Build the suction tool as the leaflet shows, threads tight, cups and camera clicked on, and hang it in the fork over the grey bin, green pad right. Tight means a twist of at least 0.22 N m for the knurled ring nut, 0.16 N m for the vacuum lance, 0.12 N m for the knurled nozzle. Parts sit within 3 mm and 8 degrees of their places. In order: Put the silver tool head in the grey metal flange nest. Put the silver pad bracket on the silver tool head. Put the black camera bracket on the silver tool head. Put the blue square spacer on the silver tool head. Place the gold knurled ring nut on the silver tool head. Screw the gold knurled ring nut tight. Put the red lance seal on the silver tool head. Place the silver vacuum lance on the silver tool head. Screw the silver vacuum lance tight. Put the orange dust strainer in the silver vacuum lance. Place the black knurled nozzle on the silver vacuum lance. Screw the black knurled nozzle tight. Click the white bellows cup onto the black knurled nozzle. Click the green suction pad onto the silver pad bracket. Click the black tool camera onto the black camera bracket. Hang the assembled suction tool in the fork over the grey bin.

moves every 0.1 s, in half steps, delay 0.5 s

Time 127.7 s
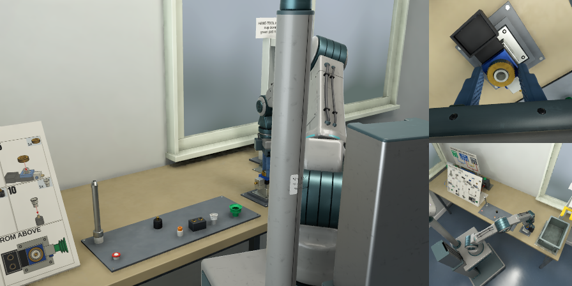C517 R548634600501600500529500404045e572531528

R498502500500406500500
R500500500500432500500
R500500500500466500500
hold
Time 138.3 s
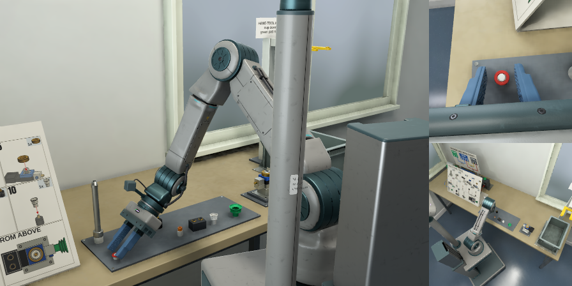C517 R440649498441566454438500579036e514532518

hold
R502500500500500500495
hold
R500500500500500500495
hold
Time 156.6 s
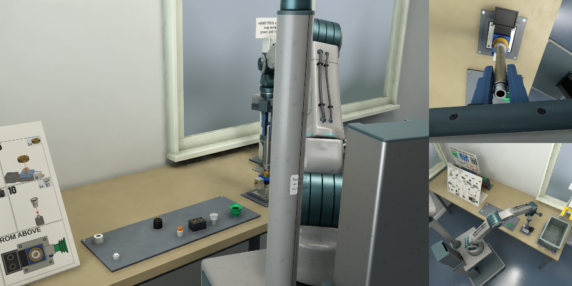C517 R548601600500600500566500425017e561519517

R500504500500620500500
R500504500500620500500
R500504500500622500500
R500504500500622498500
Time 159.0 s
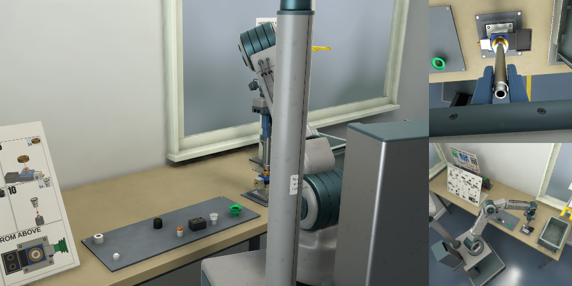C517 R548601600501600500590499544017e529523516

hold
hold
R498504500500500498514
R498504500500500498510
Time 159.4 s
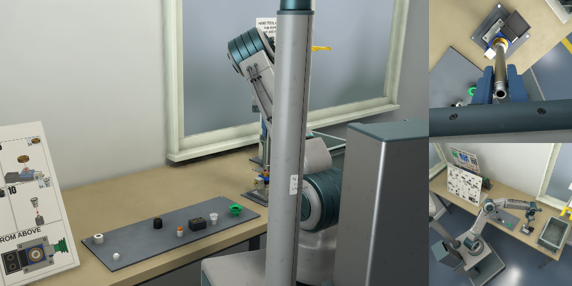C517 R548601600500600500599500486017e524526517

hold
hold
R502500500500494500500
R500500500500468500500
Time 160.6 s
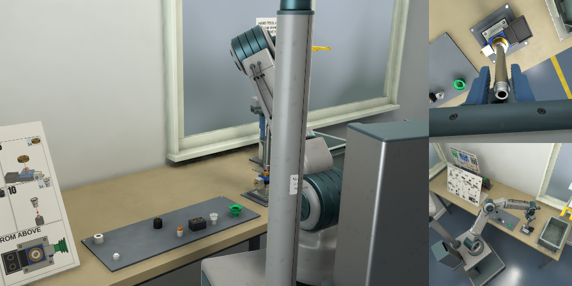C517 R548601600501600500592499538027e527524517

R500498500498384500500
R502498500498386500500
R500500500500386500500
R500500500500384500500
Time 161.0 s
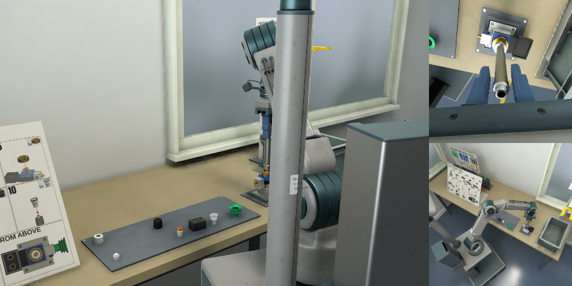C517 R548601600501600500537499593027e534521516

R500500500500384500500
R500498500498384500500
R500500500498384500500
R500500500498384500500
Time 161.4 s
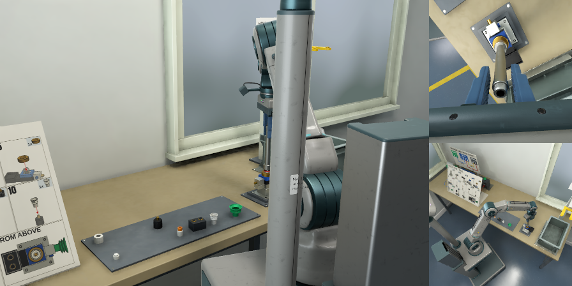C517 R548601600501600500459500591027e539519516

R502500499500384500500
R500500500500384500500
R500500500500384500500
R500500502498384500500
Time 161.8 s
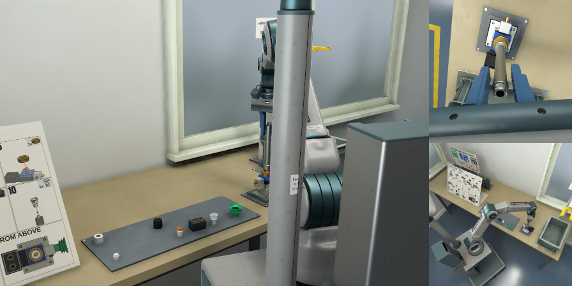C517 R548601600501600500406501534027e545518516

R500500500498384500500
R500500500500386500500
R500500498500386500500
R500500498500384500500
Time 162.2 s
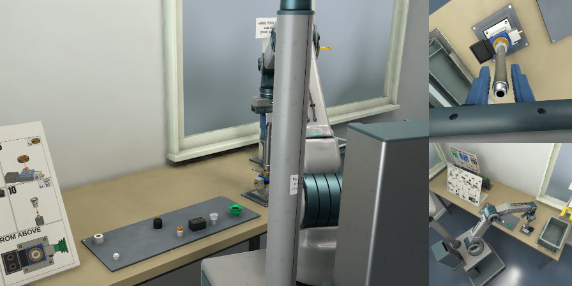C517 R548601600501600501410501456027e550518516

R500500500498384500500
R500500500500384500500
R500500500500384500500
R500500498500384500500
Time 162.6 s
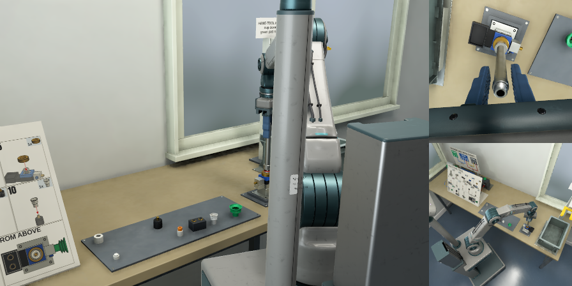C517 R548601600500600500468501405027e555518516

R500500500500384500500
R500500500500384500500
R500500500500386500500
R500500500500398500500
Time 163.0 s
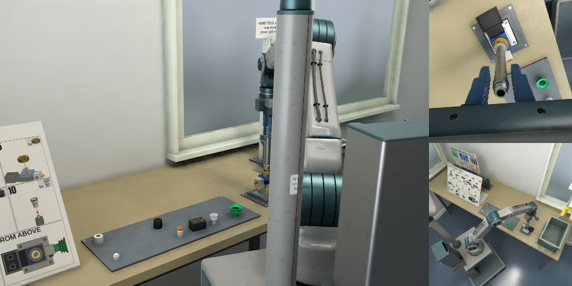C517 R548601600500600500546500411027e560518516

R500500500500416500500
R500500500500448500500
hold
hold
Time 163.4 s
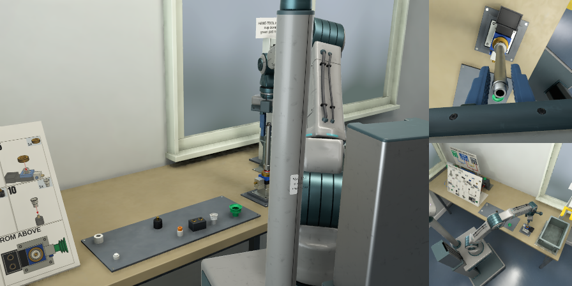C517 R548601600500600500596500471027e566519517

hold
R500500500500500500473
hold
hold
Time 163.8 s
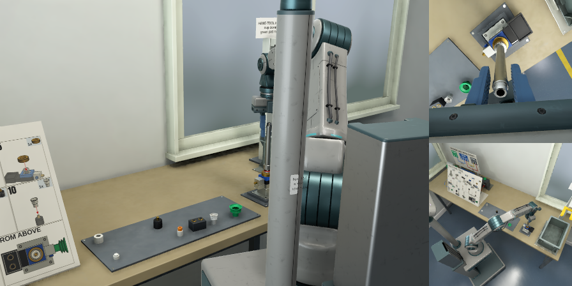C517 R548601600500600500599500511027e568520518

hold
R500500500500518500500
R500500500500548500500
R500502500500578500500
R500502500500600500500
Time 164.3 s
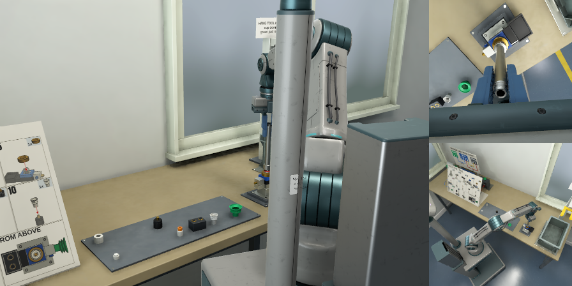C517 R548601600500600500599500511017e568520518

R500502500500610500500
R500502500500614500500
R500502500500616500500
R500502500500616500500
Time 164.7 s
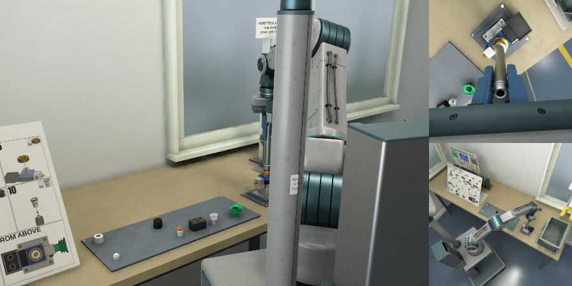C517 R548601600500600500600500491017e567520517

R500502500500616500500
R500502500500616500500
R500502500500616500500
R500502500500616500500
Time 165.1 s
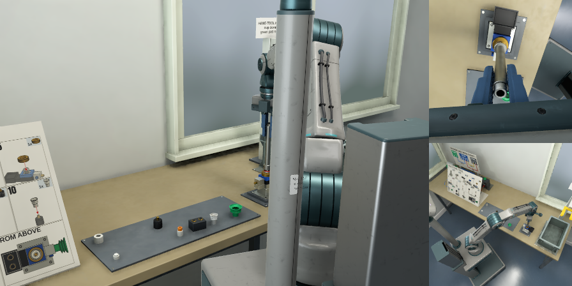C517 R548601600500600500566500425017e561519517

R500502500500616500500
R500502500500616500500
R500502500500616500500
R500502500500616500500
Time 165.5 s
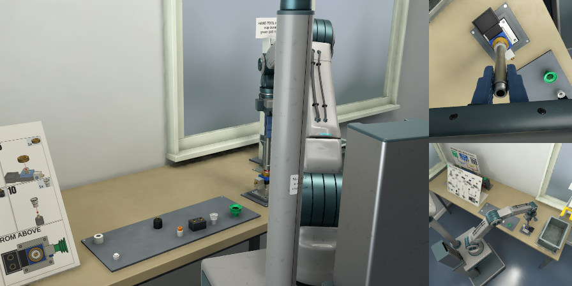C517 R548601600500600500492500400017e556518516

R500502500500616500500
R500502500500616500500e466502498
R500502500500616500500
R500502500500614498500
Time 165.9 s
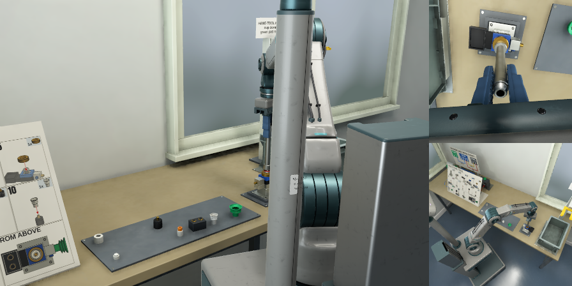C517 R548601600500600500423500436017e551518516

R500502500500614500500
R500502500502616500500
R500502500502616500500
R500502500500616500500
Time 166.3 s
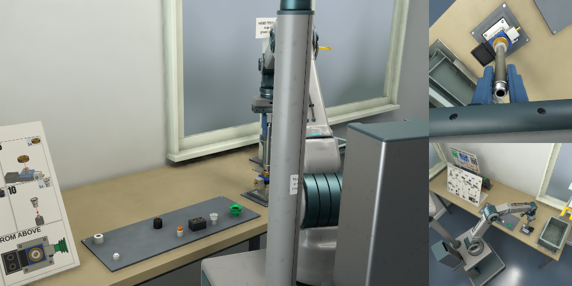C517 R548601600500600500401500511017e545518516

R500502500500616500500
R500502500500616500500
R500502500500616500500
R500502500500616500500
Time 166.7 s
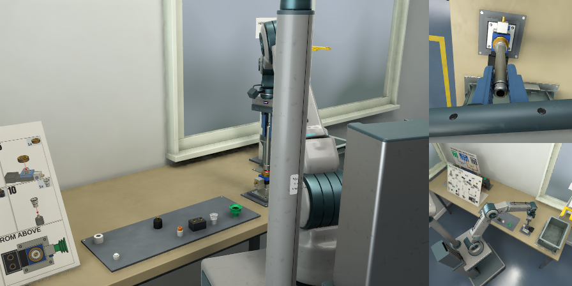C517 R548601600500600501438500579017e540519516

R500502500500616498500
R500502500500616498500
R500502500500616498500
R500502500502616500500
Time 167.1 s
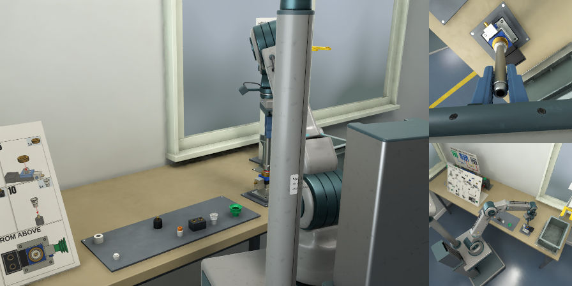C517 R548601600500600500514500599017e535521516

R500502500502608499500
R500502500500594498500
R500502500500568500500
R500502500500536500500
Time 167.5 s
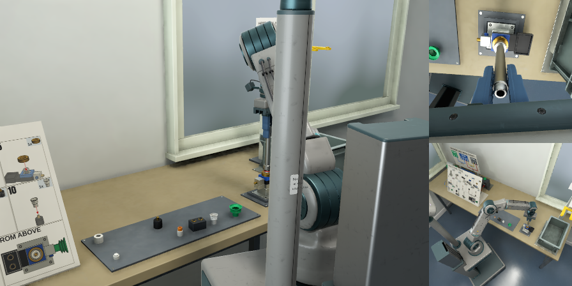C517 R548601600501600499581500559017e529523517

hold
hold
hold
R500502500500498500515
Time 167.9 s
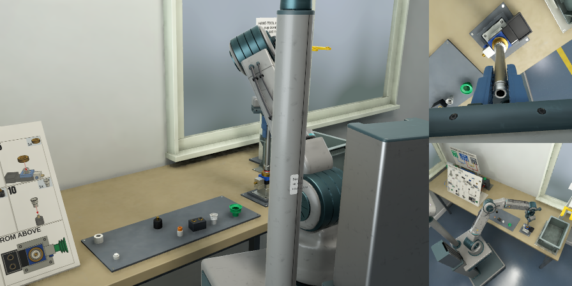C517 R548601600500600500600499493017e524526517

R500502500500500500510
R500500500
hold
R500498500500482500500
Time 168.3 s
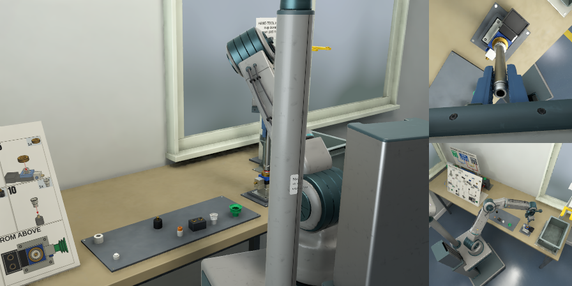C517 R548601600500600500599500484017e524526517

R500500500500452500500
R500500500500422500500
R502500500500400500500
R502498500500388500500
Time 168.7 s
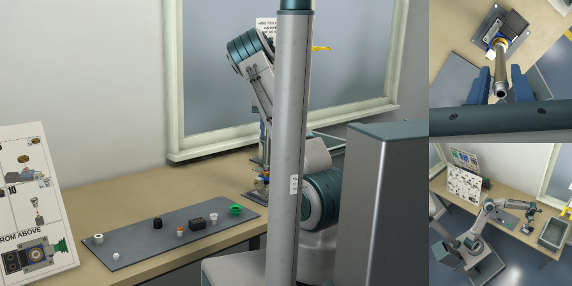C517 R548602600500600500599500483027e524526517

R500498500500386500500
R500498500500384500500
R500500500498384500500
R500500500498384500500
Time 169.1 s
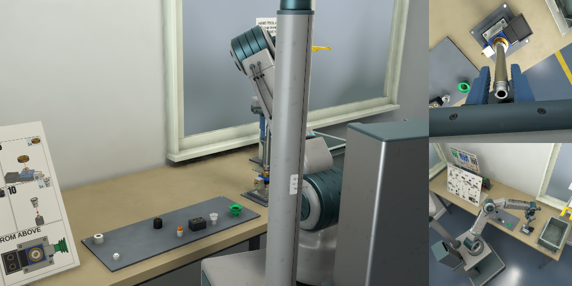C517 R548602600501600500595500530027e527524517

R500500500500384500500
R500500500500384500500
R500498500500386500500
R500500500498386500500
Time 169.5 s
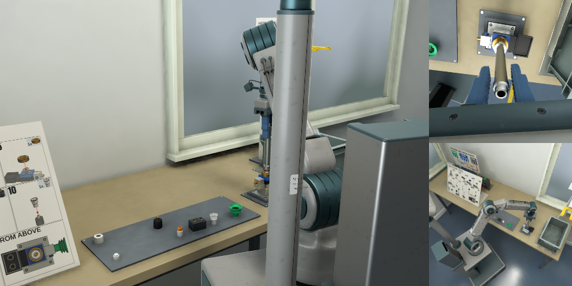C517 R548601600501600500545500589027e533521516

R500500500498384500500
R500500500500384500500
R500498500500384500500
R500498498500384500500
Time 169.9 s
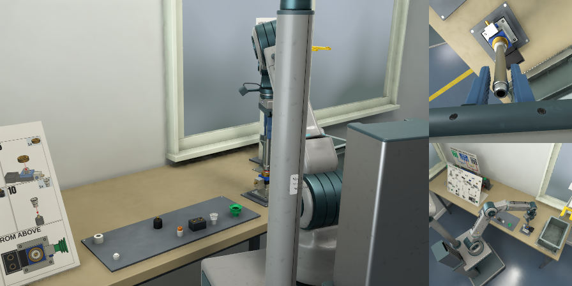C517 R548601600501600501468500595027e539519516

R500500500498384500500
R500502500498384500500
R500500500500384500500
R500500500500386500500
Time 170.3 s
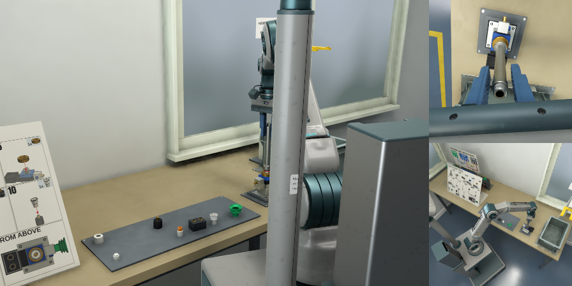C517 R548601600501600501410500543027e545518515

R500498500500386500500
R500500500498384500500
R500500500500384500500e518502502
R500500500500384500500
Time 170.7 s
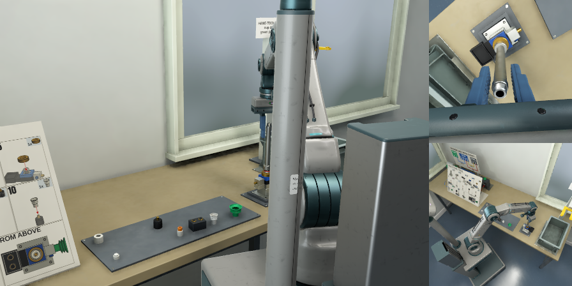C517 R548601600500600500406500465027e550518516

R500500500500384500500
R500500500500384500500
R502502500500384500500
R500500500500384500500
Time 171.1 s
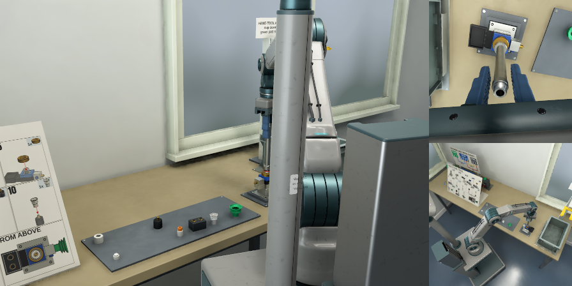C517 R548601600500600500460500409027e555518516

R500500500500384500500
R500500498500386500500
R500500498500386500500
R500500500500392500500
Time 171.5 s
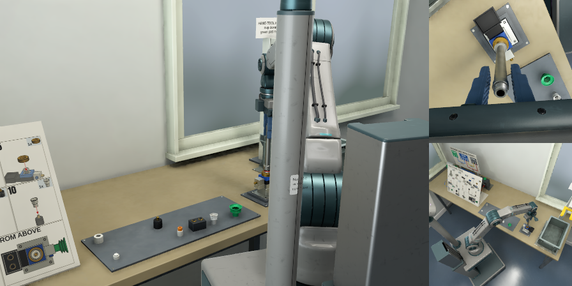C517 R548601600500600500538500407027e559518517

R500500500500404500500
R500500500500430500500
R500500500500464500500
hold
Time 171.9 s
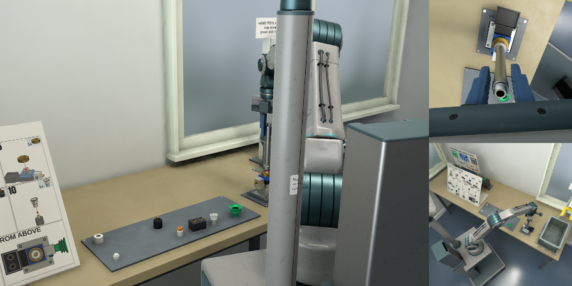C517 R548601600500600500592500462027e565519517

hold
hold
R500498500500502500473
hold
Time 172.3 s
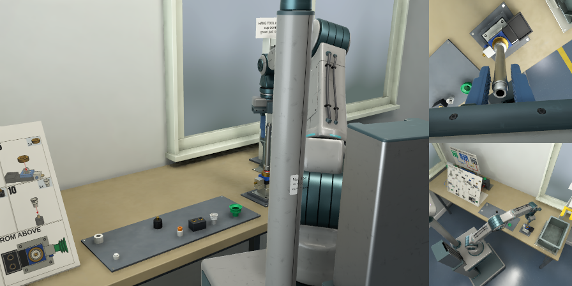C517 R548601600500600500599500511027e568520518

hold
hold
R500500500500516500500
R500500500500546500500
R500502500500578500500
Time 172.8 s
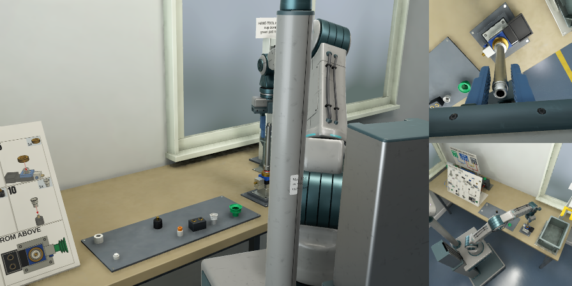C517 R548601600500600500599500511017e568520518

R500502500500600500500
R500502500500612500500
R500502500500616498500
R500502500500616498500
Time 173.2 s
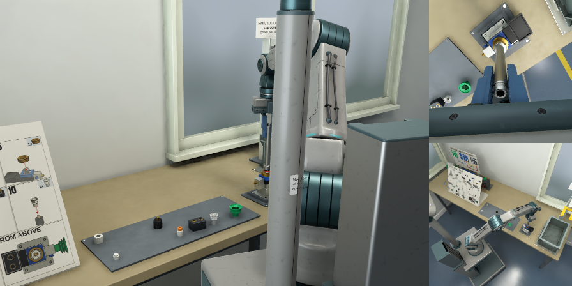C517 R548601600500600500600500504017e567520518

R500502500500616500500
R500502500500616500500
R500502500500616500500
R500502500500616500500
